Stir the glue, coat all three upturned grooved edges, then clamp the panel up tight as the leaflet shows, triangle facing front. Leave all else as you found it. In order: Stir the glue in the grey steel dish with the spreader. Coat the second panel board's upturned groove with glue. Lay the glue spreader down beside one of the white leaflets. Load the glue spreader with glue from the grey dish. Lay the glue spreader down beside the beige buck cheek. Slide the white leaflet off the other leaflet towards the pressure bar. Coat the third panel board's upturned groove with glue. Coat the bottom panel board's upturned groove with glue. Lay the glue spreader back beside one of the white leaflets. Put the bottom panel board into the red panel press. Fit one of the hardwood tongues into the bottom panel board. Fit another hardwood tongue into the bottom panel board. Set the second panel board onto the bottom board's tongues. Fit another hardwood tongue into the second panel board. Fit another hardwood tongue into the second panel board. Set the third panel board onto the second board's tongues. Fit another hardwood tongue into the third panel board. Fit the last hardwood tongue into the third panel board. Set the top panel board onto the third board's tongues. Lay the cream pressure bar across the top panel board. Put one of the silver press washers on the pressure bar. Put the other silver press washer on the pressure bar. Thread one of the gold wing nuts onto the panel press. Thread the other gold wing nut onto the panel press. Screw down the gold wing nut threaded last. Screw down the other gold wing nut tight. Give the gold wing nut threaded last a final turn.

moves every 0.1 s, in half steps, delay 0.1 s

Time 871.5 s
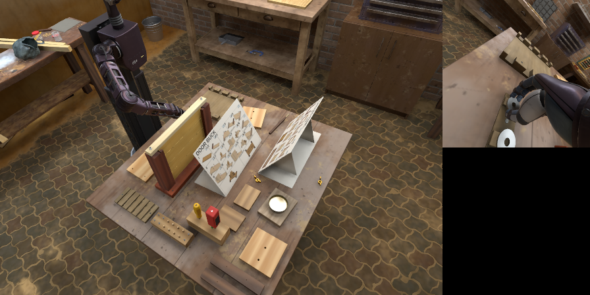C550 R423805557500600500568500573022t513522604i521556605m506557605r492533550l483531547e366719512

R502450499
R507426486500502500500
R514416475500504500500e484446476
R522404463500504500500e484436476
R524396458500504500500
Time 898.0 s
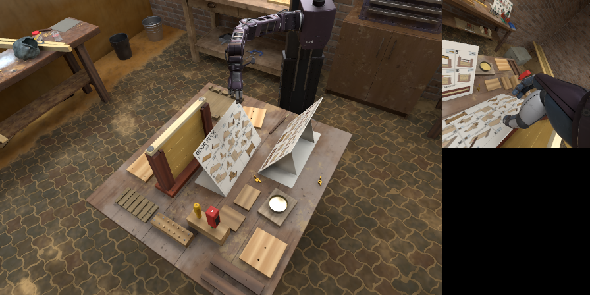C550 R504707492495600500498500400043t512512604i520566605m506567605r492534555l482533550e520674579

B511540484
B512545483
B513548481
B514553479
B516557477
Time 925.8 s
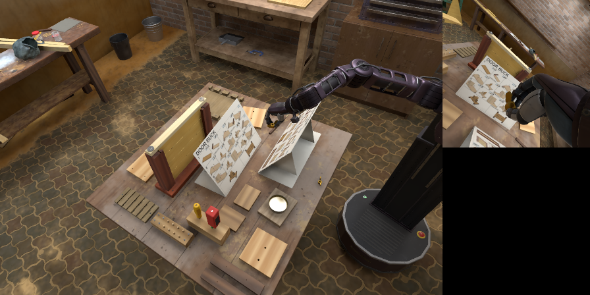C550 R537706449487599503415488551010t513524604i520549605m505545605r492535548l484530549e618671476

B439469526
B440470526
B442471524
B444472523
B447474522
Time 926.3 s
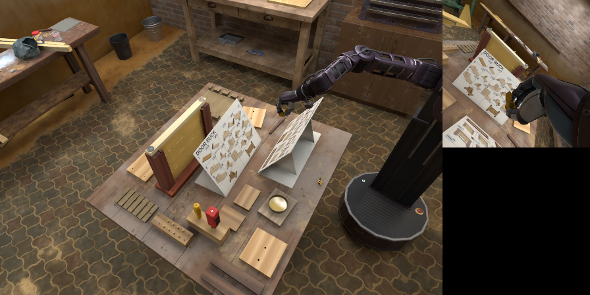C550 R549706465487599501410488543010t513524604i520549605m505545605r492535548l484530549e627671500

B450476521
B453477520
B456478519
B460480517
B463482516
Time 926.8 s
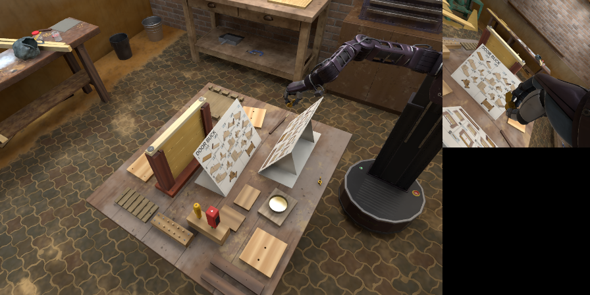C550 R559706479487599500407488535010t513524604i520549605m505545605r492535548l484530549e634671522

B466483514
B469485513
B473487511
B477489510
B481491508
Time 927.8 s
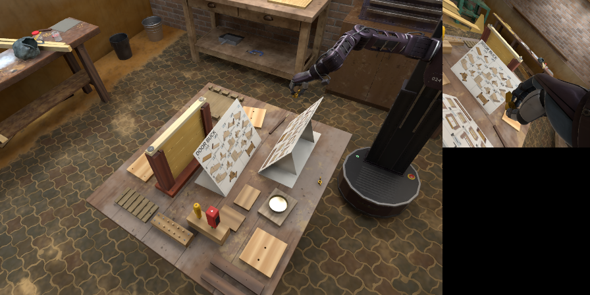C550 R566706492487599499405488529010t513524604i520549605m505545605r492535548l484530549e638671538

hold
B500499500
B499496501
B497492503
B496488505
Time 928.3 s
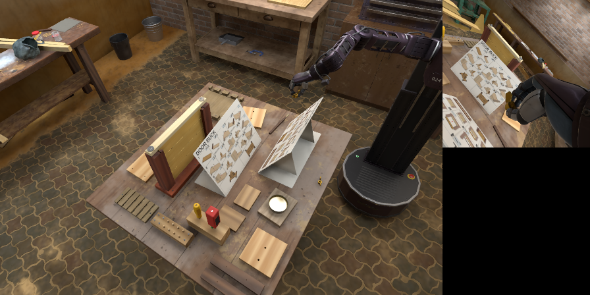C550 R566706491487599500405488529010t513524604i520549605m505545605r492535548l484530549e637671538

B495483507
B494478509
B492474510
B491471511
B490467513
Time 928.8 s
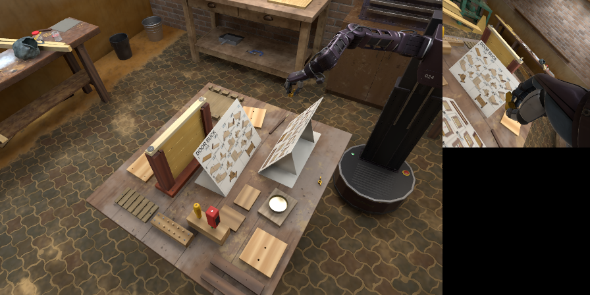C550 R559706495487599499404488526010t513524604i520549605m505545605r492535548l484530549e629671544

B489463515
B488459516
B488456517
B487452518
B486450519
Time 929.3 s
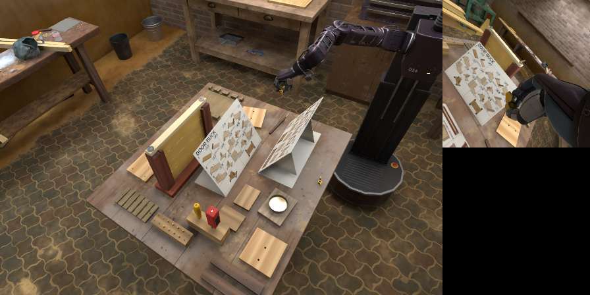C550 R549706499487599498403488521010t513524604i520549605m505545605r492535548l484530549e617671552

B484447521
B484445522
B484442522
B483441522
B483439524
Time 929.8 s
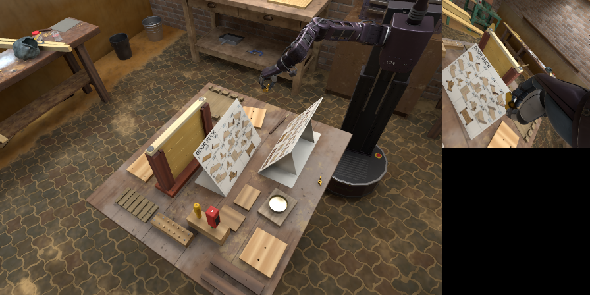C550 R533706506487599497402488513010t513524604i520549605m505545605r492535548l484530549e596671563

B482438525
B482437524
B482437524
B483437524
B482437525
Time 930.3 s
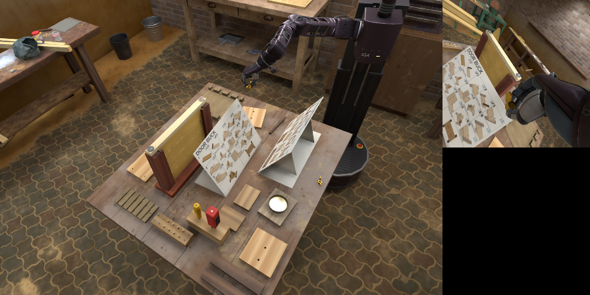C550 R513706511488599496401488505010t513524604i520549605m505545605r492535548l484530549e571671574

B482437525
B483438524
B483439523
B483441523
B483442523
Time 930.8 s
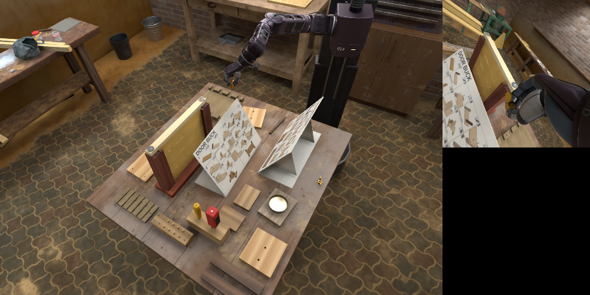C550 R491706515488599495401488495010t513524604i520549605m505545605r492535548l484530549e540671584

B485445521
B485447520
B486449520
B486452519
B487456517
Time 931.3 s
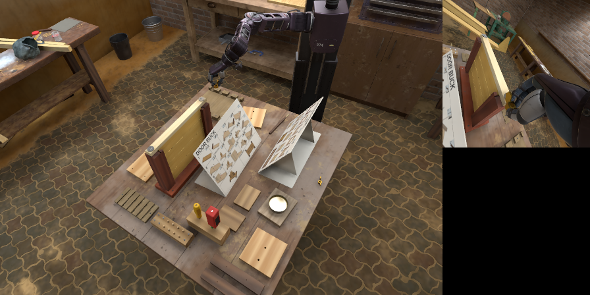C550 R475706517489599494401488488010t513524604i520549605m505545605r492535548l484530549e522671588

B488460516
B489462515
B490466513
B491470511
B492474510
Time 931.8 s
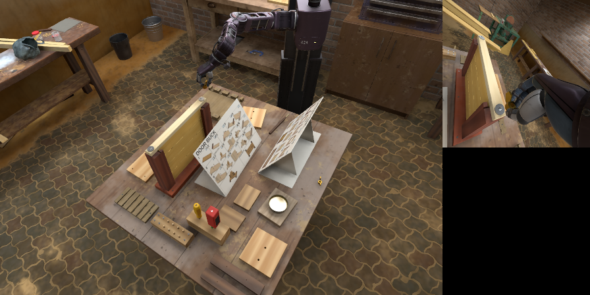C550 R461706517489599494402488482010t513524604i520549605m505545605r492535548l484530549e502671592

B494479508
B495483507
B496487505
B498492503
B499496501
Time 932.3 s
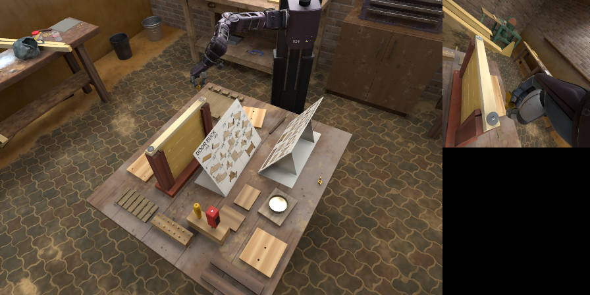C550 R456706517489599493403488479010t513524604i520549605m505545605r492535548l484530549e496671593

hold
hold
hold
hold
R505526502
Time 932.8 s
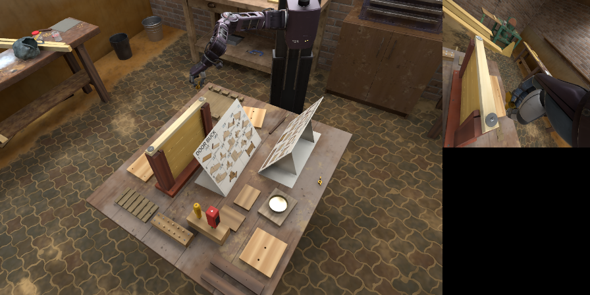C550 R455706517489599493403488479010t513524604i520549605m505545605r492535548l484530549e495671593

R509552501498498501500
R510564503
R508554503500500500500
R508532503
hold
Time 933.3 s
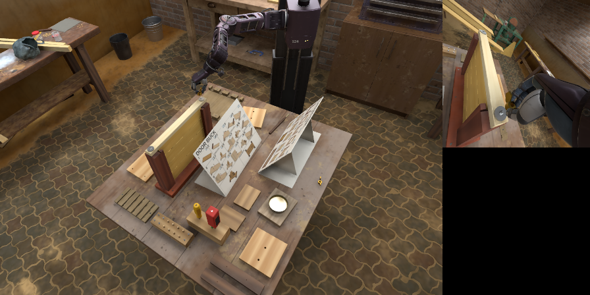C550 R456718517489599493403488479010t513524604i520549605m505545605r492535548l484530549e493676594

hold
hold
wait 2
R501502502
R501506502499500498500
R501508502
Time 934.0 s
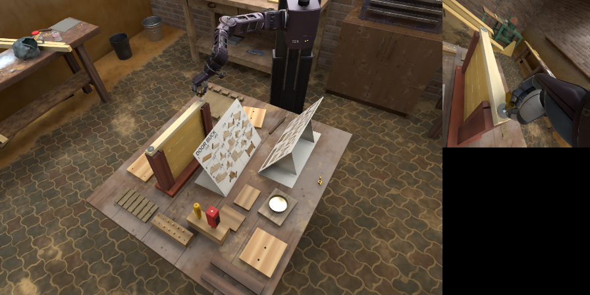C550 R456719517489599493403488479010t513524604i520549605m505545605r492535548l484530549e493676594

R503508503
R503506503
R503506503
R503506501
R503504501
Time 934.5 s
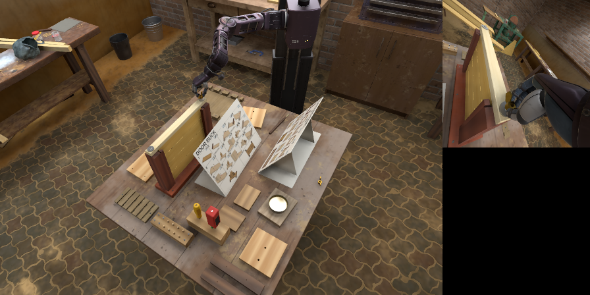C550 R456721517490599493403489479010t513524604i520549605m505545605r492535548l484530549e492677594

R501502504
hold
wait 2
R501494502
R503490501
R503490501
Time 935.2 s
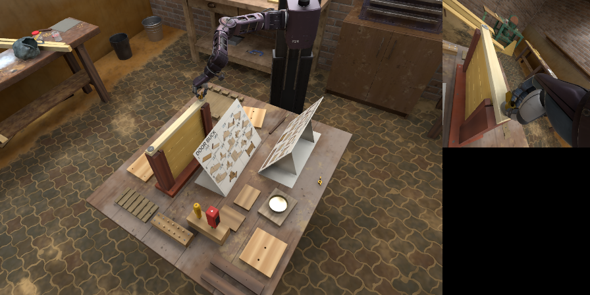C550 R456722517490599493403489479010t513524604i520549605m505545604r492535548l484530549e492678594

hold
R503492503
hold
hold
hold
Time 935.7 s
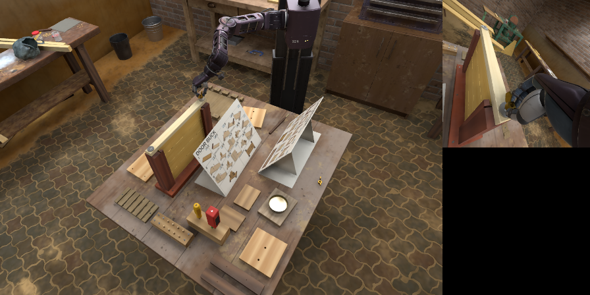C550 R456721517490599493403488479010t513524604i520548605m505545604r492535548l484530549e492677594

hold
R501500504
hold
hold
hold
R503490501
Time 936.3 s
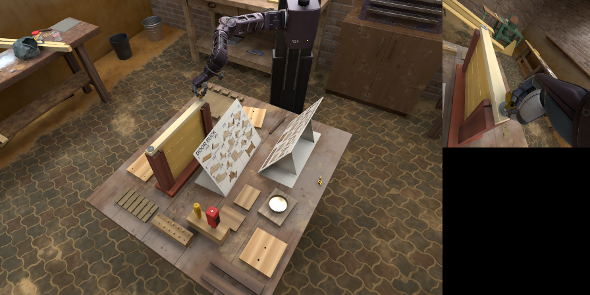C550 R456721518490599493403489479010t513524604i520548605m505545604r492535548l484530549e492677594

R503484501
hold
R503494503
hold
hold
R503502501
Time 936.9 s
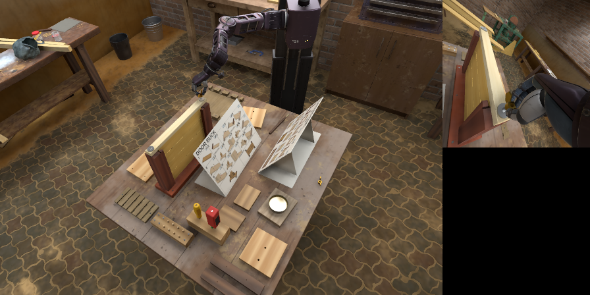C550 R456719517490599493403489479010t513524604i520548605m505545604r492535548l484530549e492677594

R503506501499502498500
R504508500
R503506501
R503504501
R503504501
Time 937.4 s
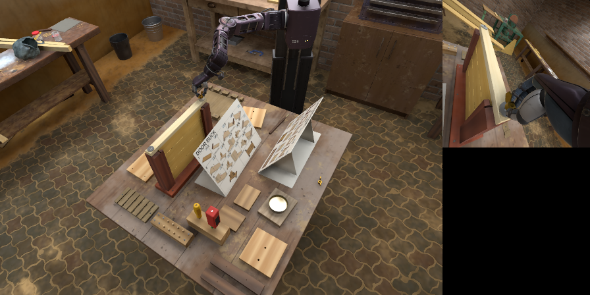C550 R456721517491599493403489480010t513524604i520548605m505545604r492535548l484530549e492678594

R503504503
R503504503
hold
hold
R503496501
R503490501
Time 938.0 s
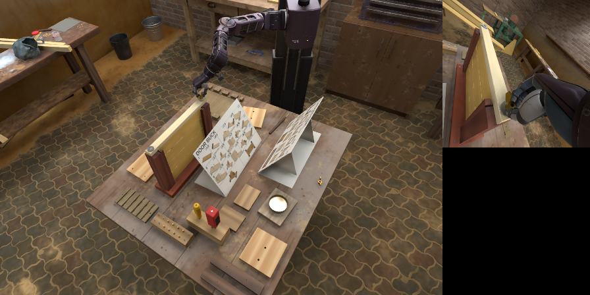C550 R456722517491599492403489480010t513524604i520549605m505545604r492535548l484530549e492678594

hold
hold
R503492503
hold
hold
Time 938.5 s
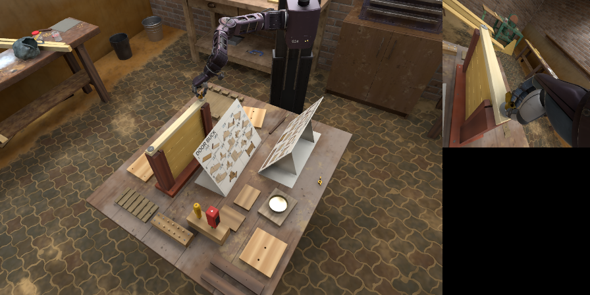C550 R456721517491599493403489480010t513524604i520548605m505545604r492535548l484530549e492678594

hold
R501492502e503490497
R501484502
R503484503
hold
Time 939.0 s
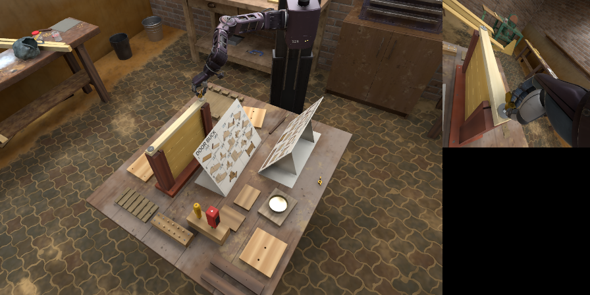C550 R456719517491599493403489480010t513524604i520548605m505545604r492535548l484530549e493676594

hold
R503498501
hold
R503500501
R503504501500498500500
R503508501
R503508501
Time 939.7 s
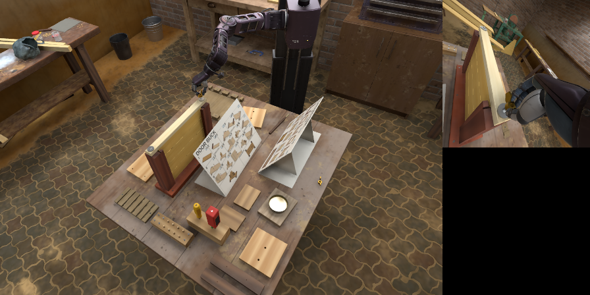C550 R456719517491599493403489479010t513524604i520548605m505545604r492535548l484530549e493676594

R503508503
R503506503
R501506504
R501504502
R503504501
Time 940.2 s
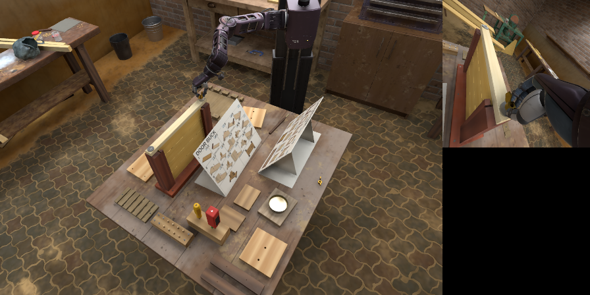C550 R456721517491599493403490479010t513524604i520549605m505545604r492535548l484530549e492677594

hold
hold
R503496501
R503490501
hold
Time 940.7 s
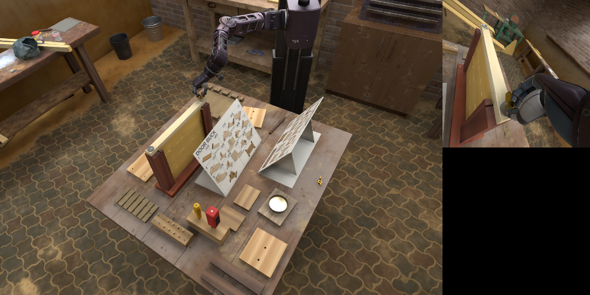C550 R456722517491599493403490479010t513524604i520549605m505545604r492535548l484530549e493677594

R503492503
R503492503
hold
hold
hold
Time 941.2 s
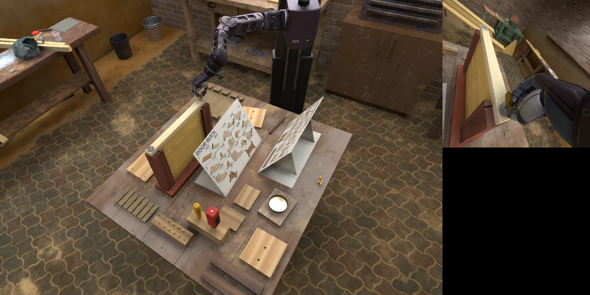C550 R456720517491599493403489479010t513524604i520548605m505545604r492535548l484530549e493677594

R501492502
R501484502
hold
R503492503
hold
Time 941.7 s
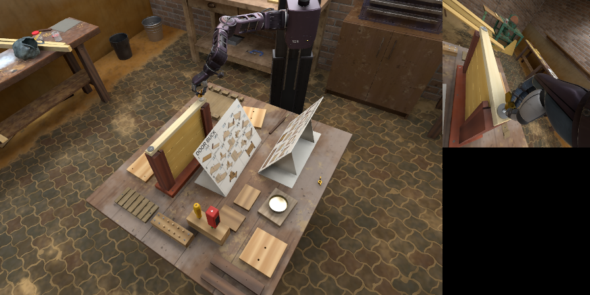C550 R456719517491599493403490479010t513524604i520548605m505545604r492535548l484530549e493676594

hold
hold
R503502501499486498500
R503504501499474498500
R501506504499470498500
R501506504499474498500
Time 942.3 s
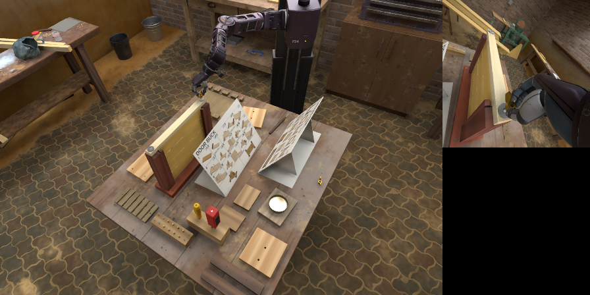C550 R456720517493599491407490466010t513524604i520548605m505545604r492535548l484530549e490677597

R503508501499484498500
R503508501
R504506500500498500500
R503506501
R503506501
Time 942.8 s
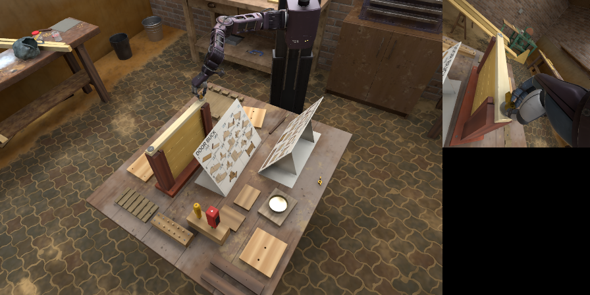C550 R456722517494599491409491459010t513524604i520548605m505545604r492535548l484530549e489679599

R503506503500504500500
R503506503500516500500
R503504501500530500500
R503504501500538500500
R503504503500538500500
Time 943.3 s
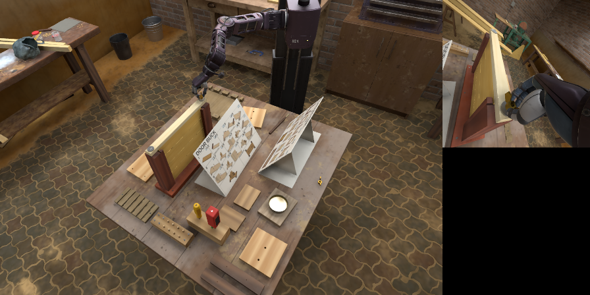C550 R456722517493599491404491474010t512525604i520549605m505546604r492535548l484530549e491678595

R503504503503526501500e518494475
hold
hold
hold
R503494501
R503488501
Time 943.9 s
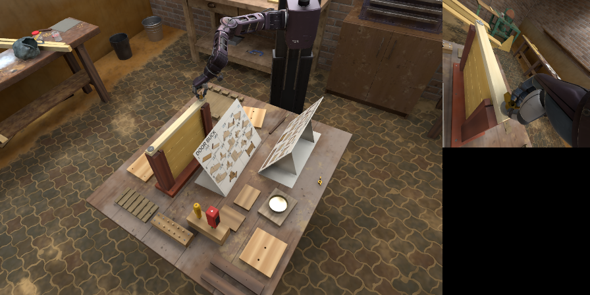C550 R456722517492599493402491485010t511525604i520549605m505546604r492535548l484530549e494677592

hold
R503490501
hold
hold
hold
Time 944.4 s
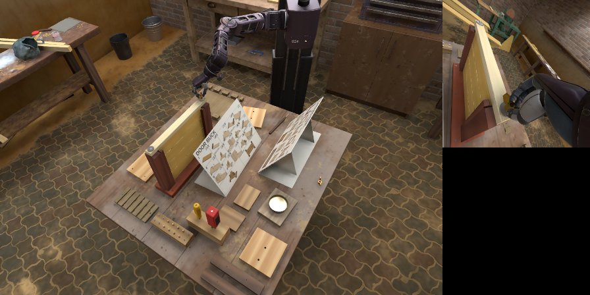C550 R456721517492599493402491485010t512524604i520549605m505545604r492535548l484530549e494677592

hold
R501484504l499500501
R501466504
R503454503
R503456503
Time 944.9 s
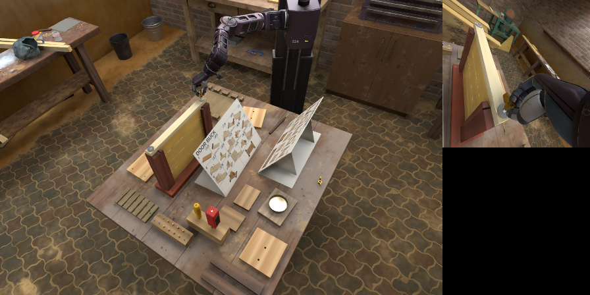C550 R456718517492599493401491485010t512524604i520549605m505545604r492535548l483529550e494676592

R503470501l501500500
hold
hold
hold
hold
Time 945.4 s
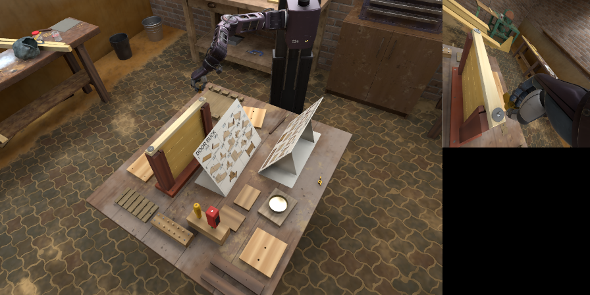C550 R456712517492599493401491485010t512524604i520549605m505545604r492535548l483529550e495674592

R503516503497500499500
R504534505
R502540506497500499500
R501530504
R501518502499500498500
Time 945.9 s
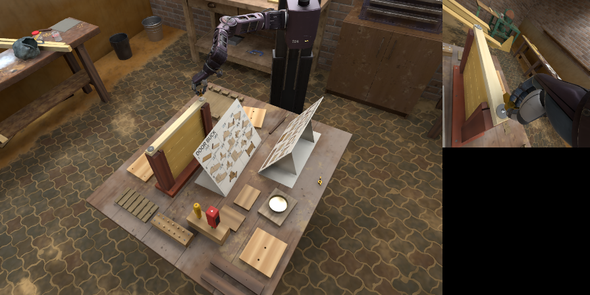C550 R456718518493599492401491485010t512524604i520549605m505545604r492535548l483529550e493676593

R503512501
R503508503
R503506503
R503506503
R503506501
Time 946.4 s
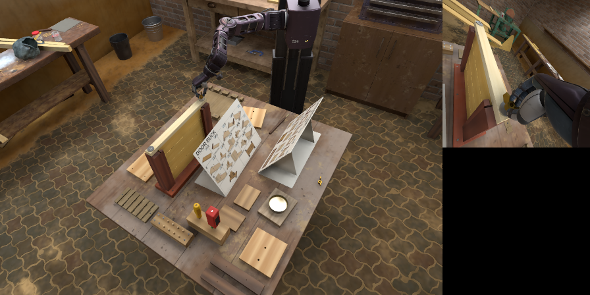C550 R456721518493599492401492485010t512524604i520549605m505545604r492535548l483529550e493678593

R503506501
R503506501
R503506501
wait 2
R501496502
R501488502e502490499
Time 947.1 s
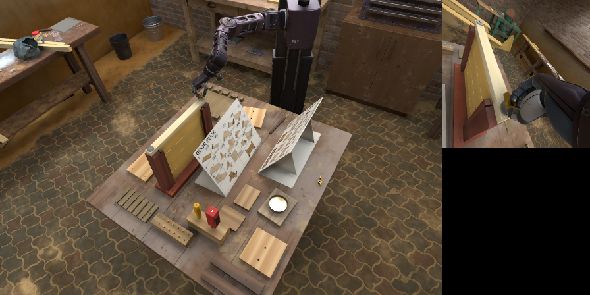C550 R456722518493599491401492486009t512525604i520549605m505544604r492535548l483529550e493678593

R503488501
hold
hold
Rt501506499i499496499
Rt500502500i500499500m500499500
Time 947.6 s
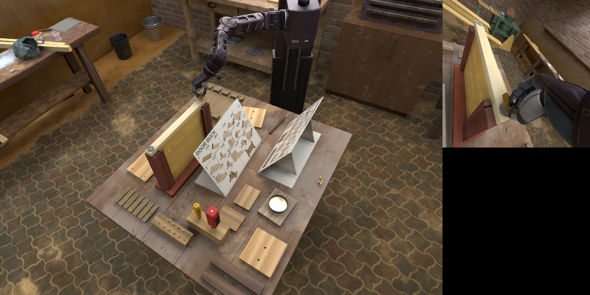C550 R456721518493599492401492485009t512525604i520549605m505544604r492535548l483529550e493677593

Rt500499500i500501500m500501500
R501500502t500497500i500503500m500504500
Rt500495500i500505500m500506500
Rt500486500i500515500m500519501r500498502l500501500
Rt500491500m500518501r500499505l499502500
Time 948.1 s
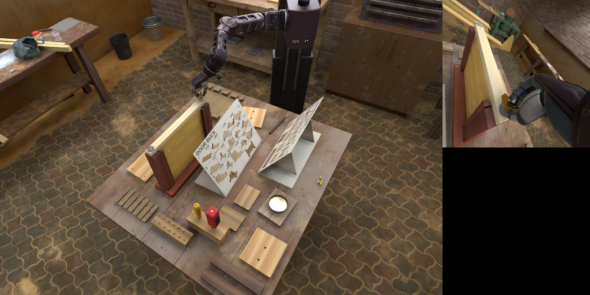C550 R456721518493599492401492485018t512520604i520553606m505549604r492535548l483529550e493677593

Rr500499505l499503500
hold
Rr500499502
Rr500500502
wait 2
R503476503t501499500i500502500m501502500r500500501
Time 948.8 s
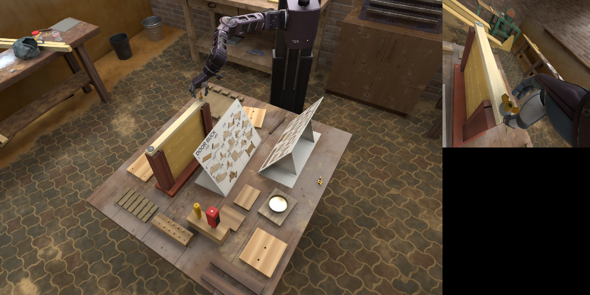C550 R456721518493599492401492485040t512512604i520565606m505565605r492534554l482533550e493677593

R504456500
R518446491494500502500
R536450477488500503500
R560466461479502506500
R578486453473502507500
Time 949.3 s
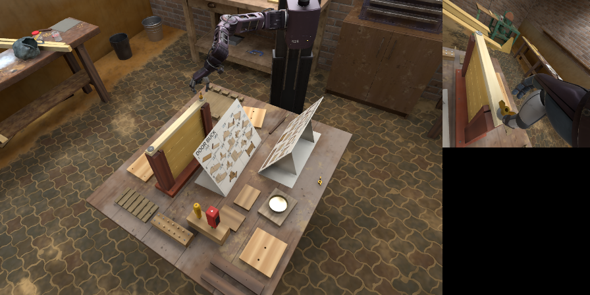C550 R459712515493599488401491486043t513512604i520567605m506567605r492534555l482533550e494674592

R592510461469496508500e499498503
R597528474468488506500e490504513
R599536484470482506500
R592534489474480504500
R562520492484486502500
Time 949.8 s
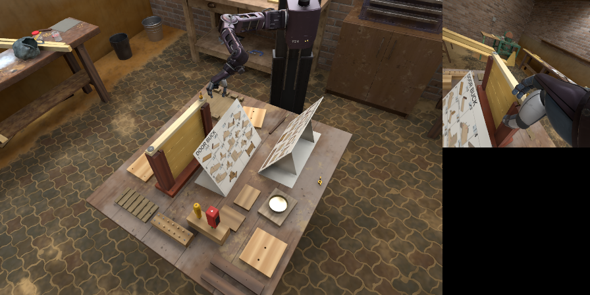C550 R483715505488591461404480482043t513512604i520567605m506567605r492534555l482533550e494675593

R527508498
R506500500499498498500
hold
hold
B500501500
